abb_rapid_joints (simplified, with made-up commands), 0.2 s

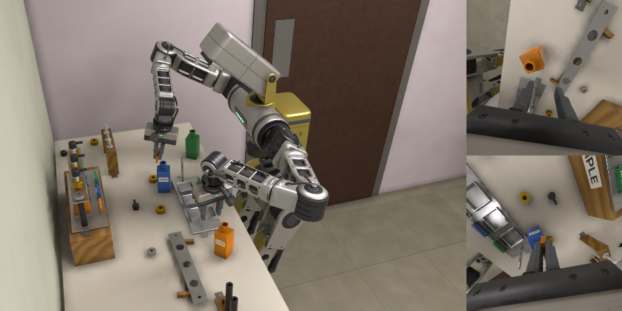R joints 117 24 -109 113 -80 80 13, 393 -77 1036, 16 -11 -98, 93 -32 18, 7. L joints 119 81 -112 134 103 -85 -30, 301 265 1021, 0 -15 -99, 99 13 -2, 42. Torso joints 437. Base. Camera 639 1317 1983, -30 -77 -56, -94 34 3
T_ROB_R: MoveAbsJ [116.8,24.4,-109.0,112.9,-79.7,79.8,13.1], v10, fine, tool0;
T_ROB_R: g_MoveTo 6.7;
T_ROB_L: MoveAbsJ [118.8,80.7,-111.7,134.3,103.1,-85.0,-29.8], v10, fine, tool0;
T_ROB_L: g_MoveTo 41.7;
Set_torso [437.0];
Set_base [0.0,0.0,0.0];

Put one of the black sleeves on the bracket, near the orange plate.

T_ROB_R: MoveAbsJ [114.4,18.0,-106.9,114.4,-78.9,78.0,17.1], v300, fine, tool0;
T_ROB_R: g_MoveTo 0.0;
T_ROB_L: MoveAbsJ [118.0,88.2,-110.8,129.8,99.6,-90.9,-38.6], v300, fine, tool0;
Set_base [-0.3,0.0,0.0];
